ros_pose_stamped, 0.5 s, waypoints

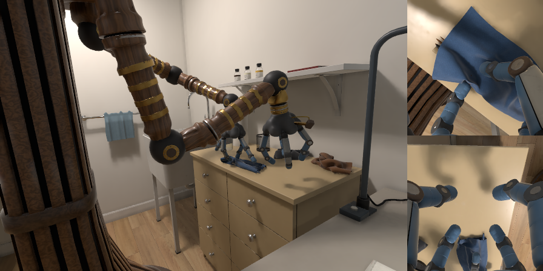R 625 -287 249, 20 0 -98, -69 71 -14, 80, tips 0 -50 179, 49 0 179, 0 49 178, -49 0 178. L 626 36 182, 0 0 -100, 100 4 0, 28, tips 0 24 178, 146 0 158, 0 -23 179, -143 0 161. Base. Camera 0 -781 494, 48 86 -18, 86 -50 -7
right_pose: {position: {x: 0.6247, y: -0.2872, z: 0.2495}, orientation: {x: -0.381, y: 0.919, z: -0.040, w: 0.093}}
right_gripper: {position: 0.0797}
right_thumb: {thumb_x: 0.0000, thumb_y: -0.0500, thumb_z: 0.1787}
right_index: {index_x: 0.0493, index_y: -0.0005, index_z: 0.1787}
right_middle: {middle_x: 0.0001, middle_y: 0.0493, middle_z: 0.1785}
right_ring: {ring_x: -0.0494, ring_y: -0.0001, ring_z: 0.1784}
left_pose: {position: {x: 0.6257, y: 0.0360, z: 0.1822}, orientation: {x: -0.691, y: -0.723, z: 0.001, w: 0.001}}
left_gripper: {position: 0.0275}
left_thumb: {thumb_x: 0.0000, thumb_y: 0.0237, thumb_z: 0.1784}
left_index: {index_x: 0.1458, index_y: 0.0001, index_z: 0.1577}
left_middle: {middle_x: 0.0003, middle_y: -0.0234, middle_z: 0.1786}
left_ring: {ring_x: -0.1427, ring_y: 0.0004, ring_z: 0.1605}
base: {forward: 0.0000, left: 0.0000, turn_left: 0.000}

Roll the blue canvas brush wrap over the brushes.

right_pose: {position: {x: 0.6247, y: -0.2873, z: 0.2495}, orientation: {x: -0.381, y: 0.919, z: -0.040, w: 0.093}}
right_gripper: {position: 0.0799}
right_thumb: {thumb_x: 0.0000, thumb_y: -0.0501, thumb_z: 0.1787}
right_index: {index_x: 0.0489, index_y: -0.0005, index_z: 0.1784}
right_middle: {middle_x: 0.0001, middle_y: 0.0490, middle_z: 0.1781}
right_ring: {ring_x: -0.0495, ring_y: -0.0001, ring_z: 0.1784}
left_pose: {position: {x: 0.6303, y: 0.0448, z: 0.2224}, orientation: {x: -0.647, y: -0.763, z: 0.001, w: 0.001}}
left_gripper: {position: 0.0599}
left_thumb: {thumb_x: 0.0000, thumb_y: 0.0392, thumb_z: 0.1784}
left_index: {index_x: 0.1456, index_y: 0.0001, index_z: 0.1584}
left_middle: {middle_x: 0.0003, middle_y: -0.0395, middle_z: 0.1786}
left_ring: {ring_x: -0.1473, ring_y: 0.0003, ring_z: 0.1564}
base: {forward: 0.0002, left: -0.0001, turn_left: 0.000}
